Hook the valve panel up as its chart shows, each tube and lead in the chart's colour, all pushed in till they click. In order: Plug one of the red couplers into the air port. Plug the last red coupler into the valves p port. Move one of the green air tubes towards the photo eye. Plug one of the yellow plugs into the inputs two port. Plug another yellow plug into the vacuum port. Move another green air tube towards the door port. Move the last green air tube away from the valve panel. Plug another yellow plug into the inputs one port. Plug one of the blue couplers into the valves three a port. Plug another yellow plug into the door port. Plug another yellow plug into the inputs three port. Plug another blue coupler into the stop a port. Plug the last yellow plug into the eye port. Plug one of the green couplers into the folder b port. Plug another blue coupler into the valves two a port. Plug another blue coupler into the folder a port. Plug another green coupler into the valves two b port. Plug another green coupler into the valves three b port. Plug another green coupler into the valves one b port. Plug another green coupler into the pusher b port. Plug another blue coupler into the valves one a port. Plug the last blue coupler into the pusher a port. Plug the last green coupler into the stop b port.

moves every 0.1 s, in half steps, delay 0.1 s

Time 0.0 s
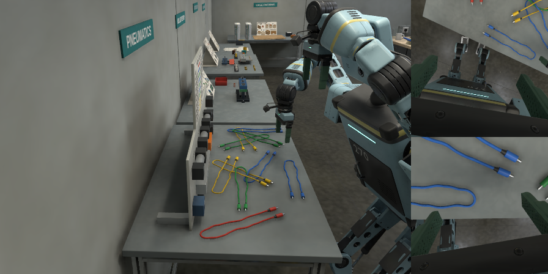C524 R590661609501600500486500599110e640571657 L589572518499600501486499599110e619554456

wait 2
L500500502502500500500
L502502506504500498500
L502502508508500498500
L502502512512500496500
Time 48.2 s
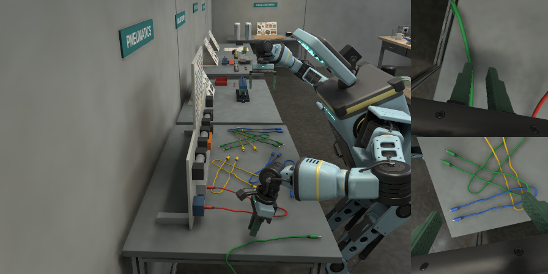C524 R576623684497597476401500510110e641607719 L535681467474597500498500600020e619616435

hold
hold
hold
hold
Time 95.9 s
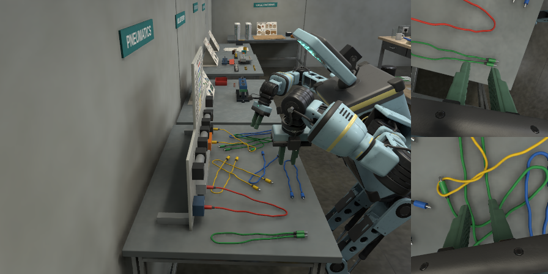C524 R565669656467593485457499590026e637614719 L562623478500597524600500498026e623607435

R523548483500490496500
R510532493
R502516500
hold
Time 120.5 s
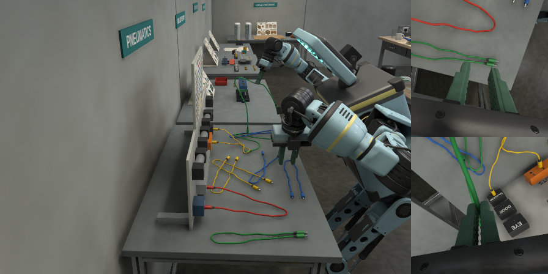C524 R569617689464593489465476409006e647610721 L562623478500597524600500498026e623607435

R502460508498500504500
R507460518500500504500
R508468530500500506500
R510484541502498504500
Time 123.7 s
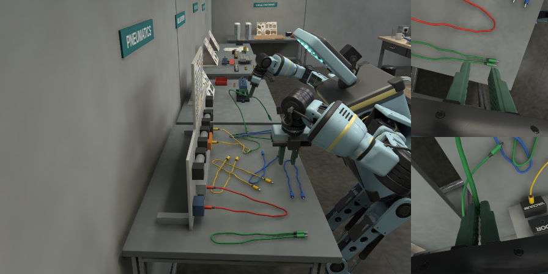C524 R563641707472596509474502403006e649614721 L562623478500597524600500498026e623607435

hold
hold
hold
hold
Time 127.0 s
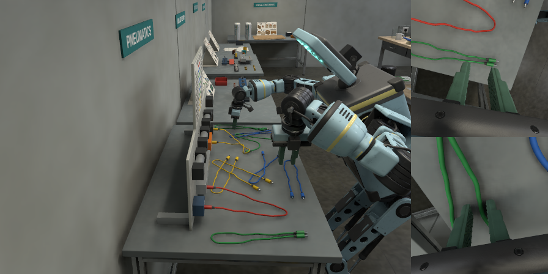C524 R542690711491599509481507402021e623625714 L562623478500597524600500498026e623607435

R500468500
R500448500
R500450500
R500474500
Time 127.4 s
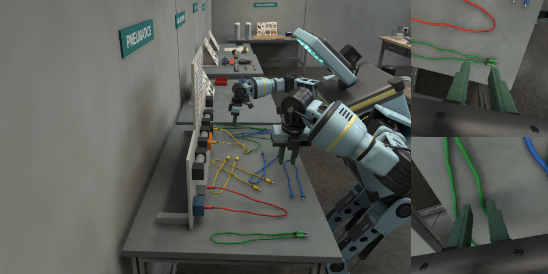C524 R542683711491599509481507402021e624623714 L562623478500597524600500498026e623607435

hold
hold
hold
R502482500500500500506
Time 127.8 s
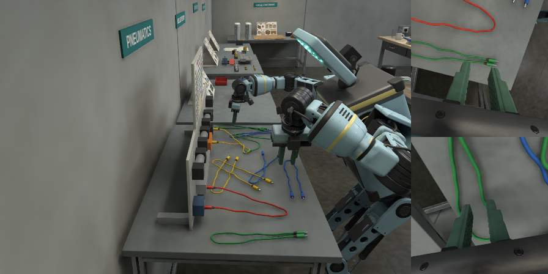C524 R542680711491599509481507402021e624622714 L562623478500597524600500498026e623607435

R502462500
R502452496500504500500
R503454488498512498500
R510472469496528494500
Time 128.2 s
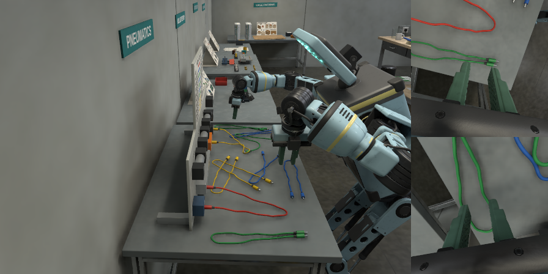C524 R542672711491599509479507402027e624621715 L562623478500597524600500498026e623607435

R517490449495546490500e486490493
R522500429493562488500
R527500416489574489500
R531502410485580489500
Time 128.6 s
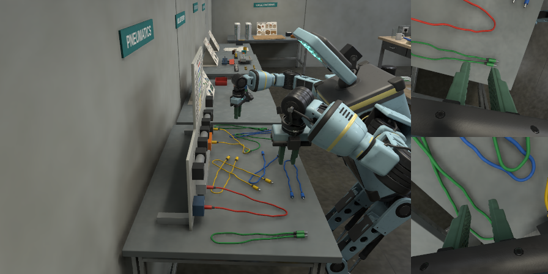C524 R546670698501600506444505417027e621619713 L562623478500597524600500498026e623607435

R531500410483582489500
R531500410481582491500e502500502
R531500410482582495500
R531500410482582497500
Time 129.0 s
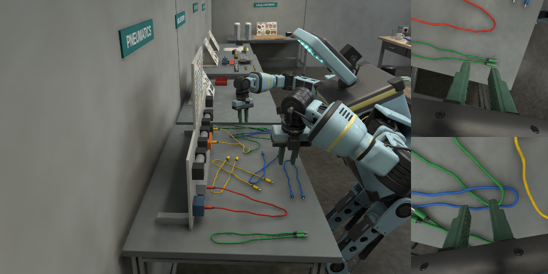C524 R553670678506599491407503464027e620620713 L562623478500597524600500498026e623607435

R531500410482580499500
R531500410480580503500
R531500412480580505500
R529500416482576507500e518498507
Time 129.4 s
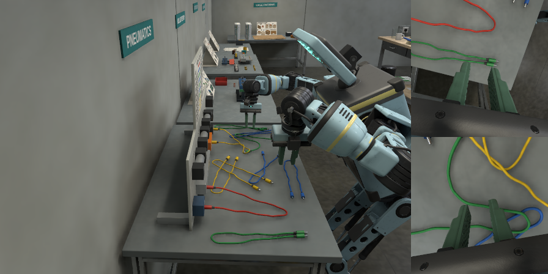C524 R560670659496597478403501523027e625621715 L562623478500597524600500498026e623607435

R525504420486572509500e508498504
R520520435488558509500e502506500
R515538451490544507500
R508542473494526502500
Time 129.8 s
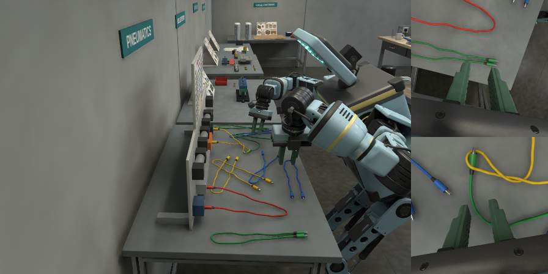C524 R565673643478595476425499566027e627622716 L562623478500597524600500498026e623607435

R505536490498510500500
R502520496
hold
hold
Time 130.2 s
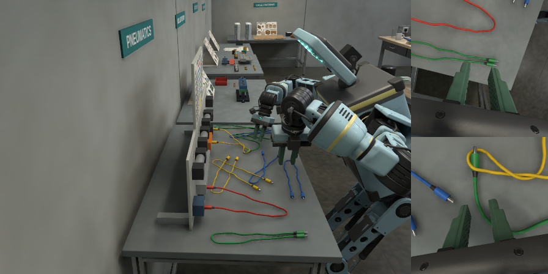C524 R566679641475594476430500572027e626625715 L562623478500597524600500498026e623607435

R498506494500504500494
R495512486500506500500
R497524486500504500500
R498534492
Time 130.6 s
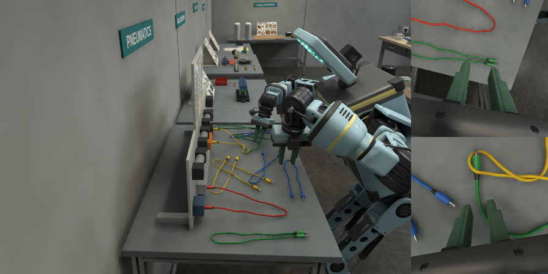C524 R565681639475594477432500574021e624625714 L562623478500597524600500498026e623607435

R500540496500502500500
R500538500
R500526502
R500516500
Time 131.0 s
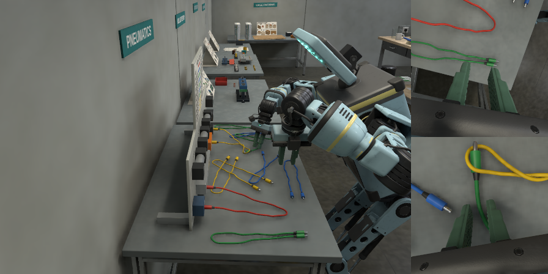C524 R565690638475594477433500574021e623629714 L562623478500597524600500498026e623607435

R500508500
hold
hold
R500500500500500500480
hold
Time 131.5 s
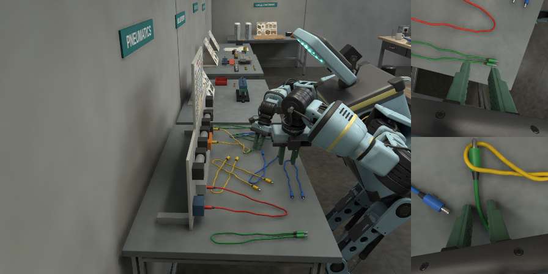C524 R565691638475594477433500574021e623630713 L562623478500597524600500498026e623607435

hold
hold
hold
hold
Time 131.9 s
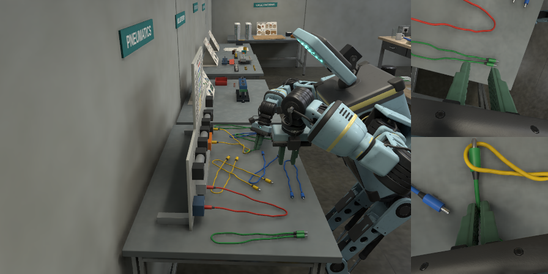C524 R565691638475594477433500574005e623630713 L562623478500597524600500498026e623607435

R502492502504502496500
R506482506509506489500
R513464509517512479500
R519446511522518469500e451468477
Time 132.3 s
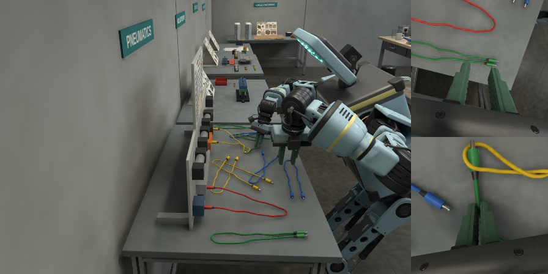C524 R566688639479596483436500577005e622629713 L562623478500597524600500498026e623607435

R521434511526522464500
R519428511526524464500
R517424509522524465500
R514424505518522467500
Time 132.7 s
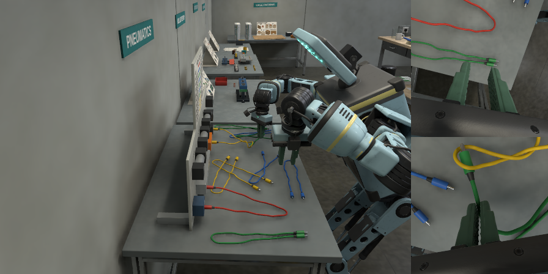C524 R570673642503600502449500586005e611622707 L562623478500597524600500498026e623607435

R512430503514522471500e464458470
R508436504512520473500e472446474
R506452504509514479500e485452483
R504472502503508488500e493472490
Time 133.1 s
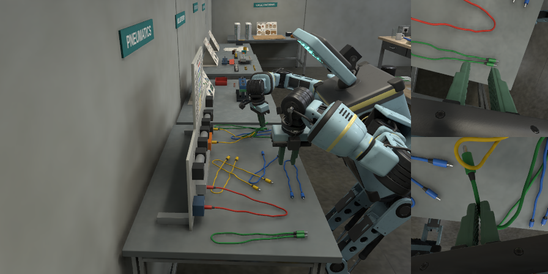C524 R572658642525596510463500593005e603613701 L562623478500597524600500498026e623607435

R502488502502504494500
hold
hold
hold
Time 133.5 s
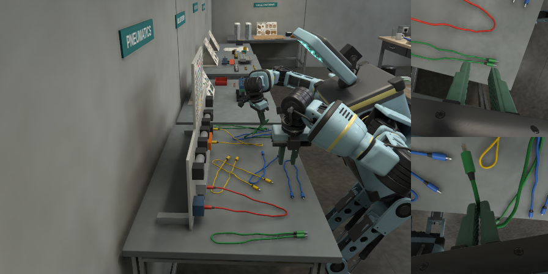C524 R573656643529595511465500594005e602609699 L562623478500597524600500498026e623607435

R500502502498492504500e506486504
R500506506496478508500
R501508514495460514500e519492515
R501510518489442517500e529500524
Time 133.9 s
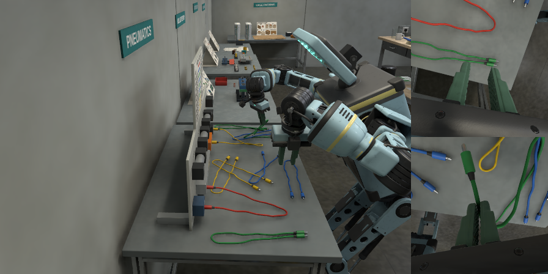C524 R573657644524596512455500589005e603607700 L562623478500597524600500498026e623607435

R501512522485430519500e544510537
R501514524481424519500e555518543
R501514524479422515500e558520541
R501514524477422513500e562524538
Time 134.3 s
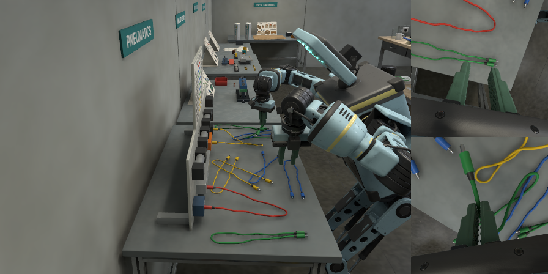C524 R573660649505600507415500553005e612609708 L562623478500597524600500498026e623607435

R503520524477422509500e562528534
R509528523478422503500
R513534523480420501500
R519542521482418499500
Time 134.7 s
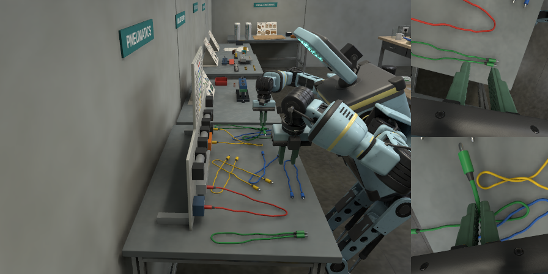C524 R575665654501599490400501497005e625615715 L562623478500597524600500498026e623607435

R521544521484420495500
R523548521486422493500
R521552517488430493500
R519556511490442493500
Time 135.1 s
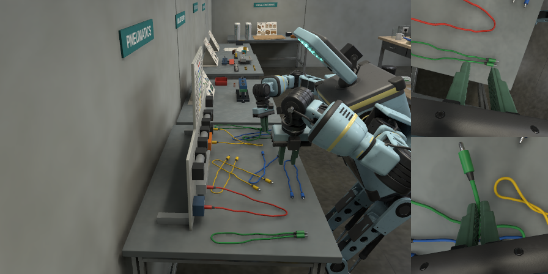C524 R579675658514597481419500442005e631619717 L562623478500597524600500498026e623607435

R516562503494458494500
R514562499496472496500
R510548499498482496500e490508497
R506530500498490498500
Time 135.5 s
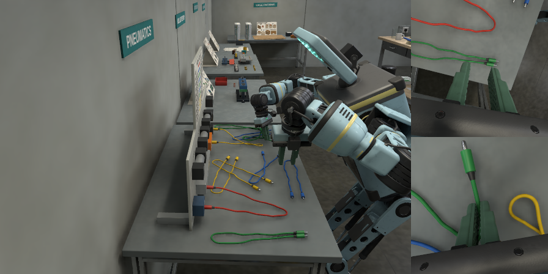C524 R583688659524595482439500421005e630624717 L562623478500597524600500498026e623607435

R502512500
R500504500500498500500
hold
R500500500
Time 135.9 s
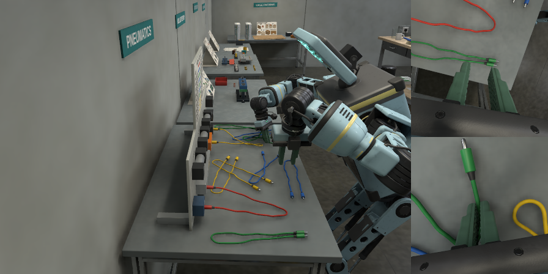C524 R583690659525595482441500419005e629624716 L562623478500597524600500498026e623607435

hold
hold
hold
hold
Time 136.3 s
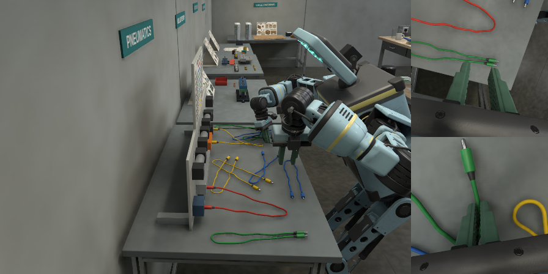C524 R583690659525595482441500419005e629624716 L562623478500597524600500498026e623607435

R504498492500504500500
R507494482500508500500
R514488467500516500500
R521486453500522500500
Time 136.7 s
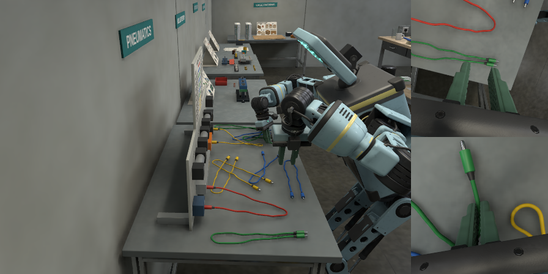C524 R584689656524595481438500422005e629624716 L562623478500597524600500498026e623607435

R525490442500522500500
R526498438498522498500
R525508440498518498500
R523514447498514500500
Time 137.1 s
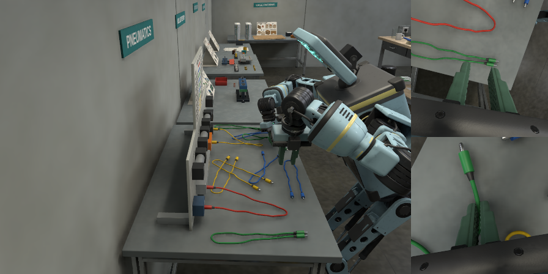C524 R590688643521595477425500433005e627625716 L562623478500597524600500498026e623607435

R516512461500510500500
R511508475500506500515
hold
R502502496
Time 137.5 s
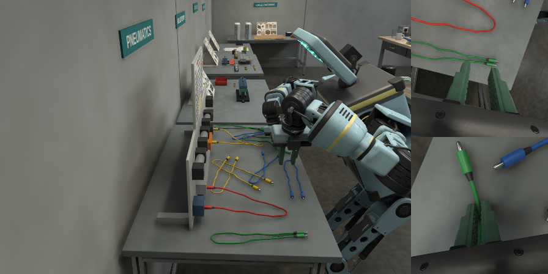C524 R593690636519595476421500438014e624627714 L562623478500597524600500498026e623607435

R500500500
R500498500
R500490500e500486504
R500478500e500482504
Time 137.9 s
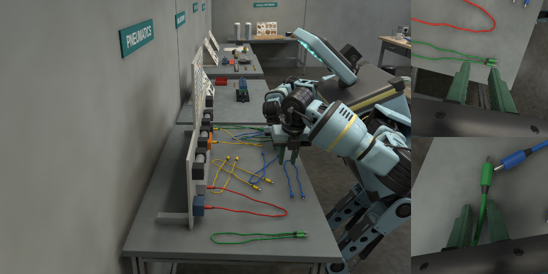C524 R593690636519595476421500438020e623627714 L562623478500597524600500498026e623607435

R500458500
R500446500
R500462500
hold
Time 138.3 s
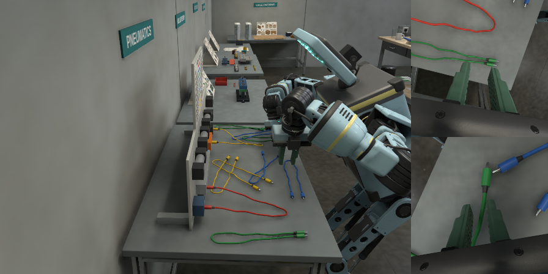C524 R593680636519595476421500438020e624623714 L562623478500597524600500498026e623607435

hold
R500500500
R500496500500500500506
R500482500
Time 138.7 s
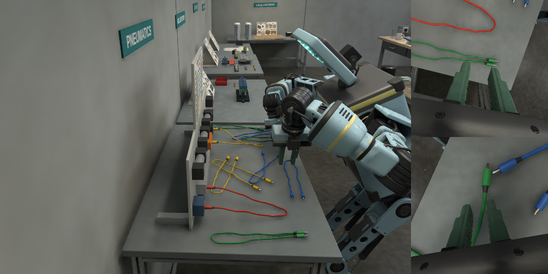C524 R593680636519595476421500438020e624623714 L562623478500597524600500498026e623607435

R500466500500502500500
R498454500500504500500
R496452498500508500500
R486470495498526498500
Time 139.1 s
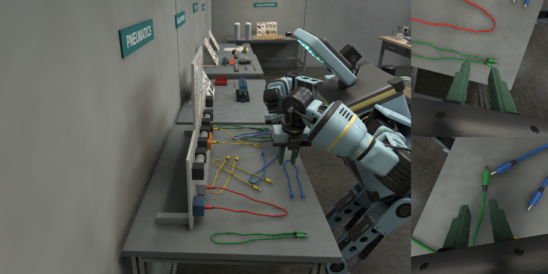C524 R593672636518595476420500440026e624620715 L562623478500597524600500498026e623607435

R473490492500544498500
R463500488502560500500
R457500484504572502500e490492495
R455500485506580502500e481490489
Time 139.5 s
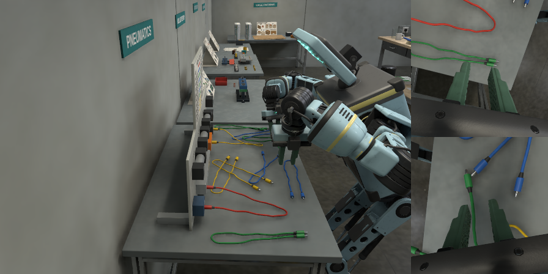C524 R585670633506596472402500480026e623619714 L562623479500597524600500498026e623607435

R453500485508580502500e473492488
R455500485508580500500e465494482
R453498483508580498500e454492475
R453498483508582496500e450492471
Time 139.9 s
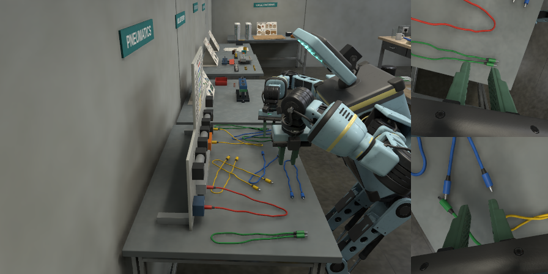C524 R576670630492597478405500532026e618618712 L562623478500597524600500498026e623607435

R453500485506582496500e450492465
R453500485506580496500e450492463
R455500485504580494500e449496459
R455500483500580496500e456494461
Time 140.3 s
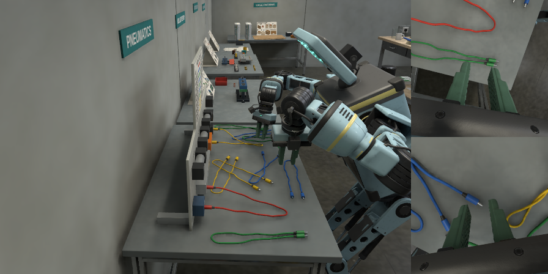C524 R566670627486599490441500581026e607616704 L562623478500597524600500498026e623607435

R453500483498580502500
R453500485498580506500
R455500485498582508500
R455500483501582512500e461496456
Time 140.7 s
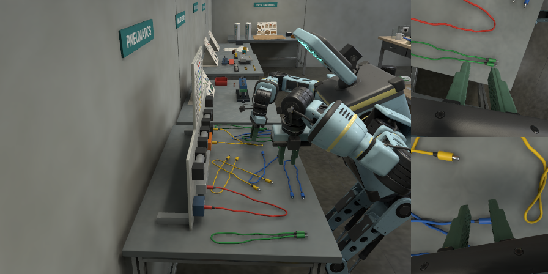C524 R556670623481598500498500600026e598615696 L562623478500597524600500498026e623607435

R453500483503580514500e459494448
R453498485505580516500e458494440
R455498485509580516500e458496434
R455500485511580513500e457498424
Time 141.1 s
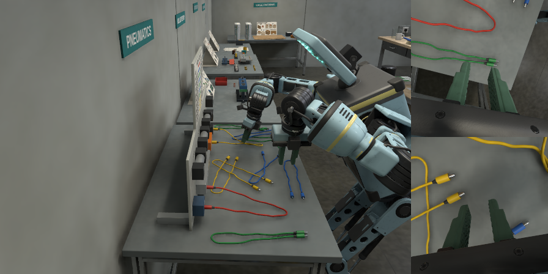C524 R546670620475595517556500583026e589614684 L562623478500597524600500498026e623607435

R453502483513580511500e459498414
R453500483515580509500e462482404
R455502483516578507500e468472396
R457502484514576505500e476474397
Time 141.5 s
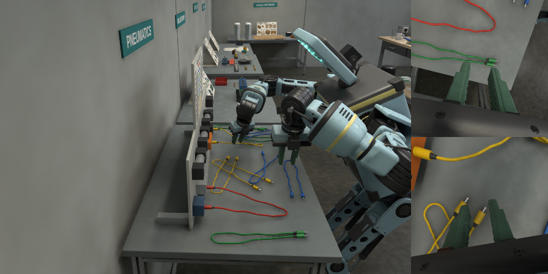C524 R535670616486591540593499536026e580613666 L562623478500597524600500498026e623607435

R459504486512570503500e484490403
R467522490508556502500e491508420
R476538493504540502500e494522440
R486540497502522502500
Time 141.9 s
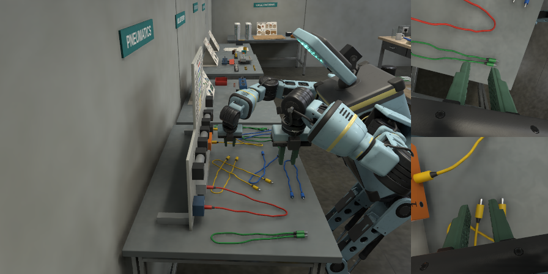C524 R528673614506587550599500489026e575611644 L562623478500597524600500498026e623607435

R496532498
R500518500
R500508500498500500500
hold
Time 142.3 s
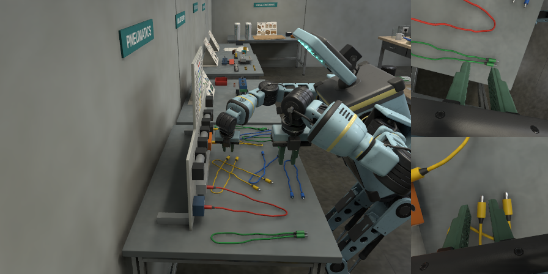C524 R527679613509586550599500483026e575615640 L562623478500597524600500498026e623607435

hold
R500504502500502500504
R498512502500506500500
R498526502500506500500
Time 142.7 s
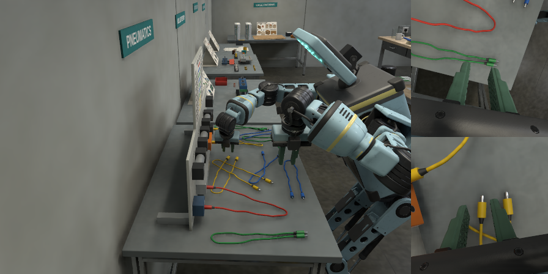C524 R526680613509587549598500481030e575615640 L562623478500597524600500498026e623607435

R500536500500504500500
R500540500
R500536500
R500528500
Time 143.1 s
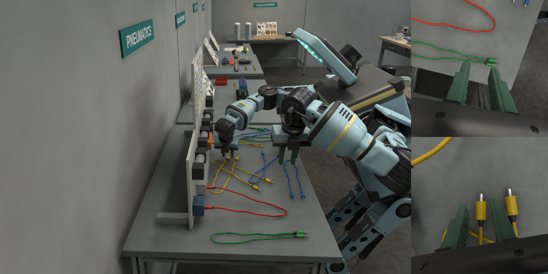C524 R526687614511587549598500478030e575620638 L562623478500597524600500498026e623607435

R500518500
hold
R500504500
R500504500500500500470
hold
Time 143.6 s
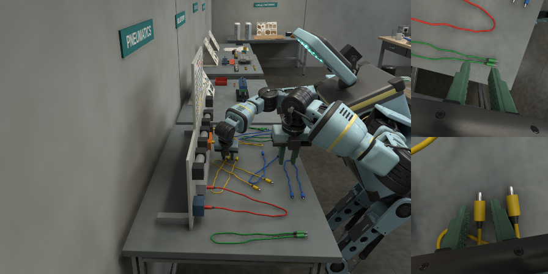C524 R526690613511587549598500479030e575623638 L562623478500597524600500498026e623607435

hold
hold
hold
hold
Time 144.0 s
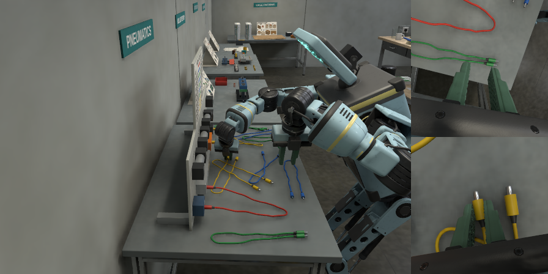C524 R527690613511587549598500479014e575623637 L562623478500597524600500498026e623607435

R496488502
R496468502
R500432502500498500500e499454512
R504402500500492500500
R504380502500478500500e506420526
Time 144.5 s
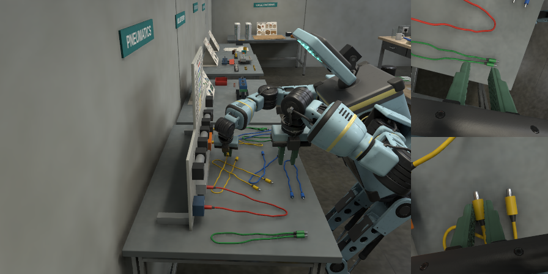C524 R526683614510587549598500479014e575618639 L562623478500597524600500498026e623607435

R508372504502460500500e514400531
R510372505502442500500e523396543 Le500500500
R514380507502430500500e529410556
R515406509502426500500e532432566
